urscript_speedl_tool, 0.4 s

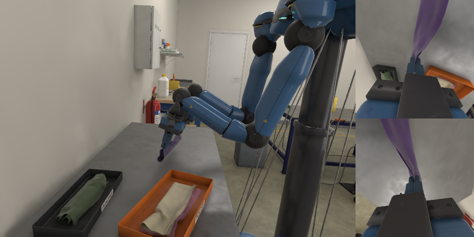R 33 350 1135, -27 96 8, -92 -29 28, 3. L -36 351 913, -26 96 8, 92 28 -29, 3. Base. Camera 469, 1 24 97, 100 -5 0

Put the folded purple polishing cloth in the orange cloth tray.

speedl(in_tool([0.005, 0.021, -0.063, -0.11, 0.01, 0.00]), a=5) # right
rq_move(241) # right
speedl(in_tool([-0.004, -0.019, -0.064, 0.12, 0.01, 0.00]), a=5) # left
rq_move(255) # left
set_base([0.000, 0.000, 0.000])
